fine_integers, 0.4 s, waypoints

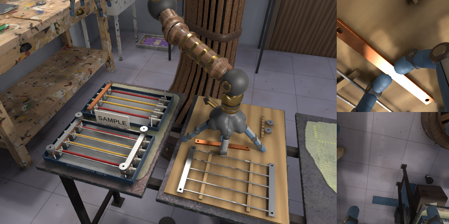R 462 -353 237, 0 0 -100, 0 100 0, 195, tips 0 -110 179, 109 0 179, 0 109 179, -109 0 179. L 489 649 8, 0 0 -100, -76 -65 0, 12, tips 0 16 161, 139 0 163, 1 -15 161, -140 0 163. Camera 1049 1027 730, -48 -59 -65, -77 63 -1
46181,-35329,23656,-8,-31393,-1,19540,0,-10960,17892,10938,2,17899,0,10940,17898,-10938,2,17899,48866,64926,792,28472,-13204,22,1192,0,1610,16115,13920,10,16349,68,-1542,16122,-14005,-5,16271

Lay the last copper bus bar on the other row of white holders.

46193,-35273,23647,-8,-31390,25,19540,0,-10955,17894,10935,2,17900,0,10935,17900,-10935,2,17900,48852,64933,3792,28530,-13087,-16,0,0,134,14930,12735,3,17189,25,890,14023,-12797,-12,17135
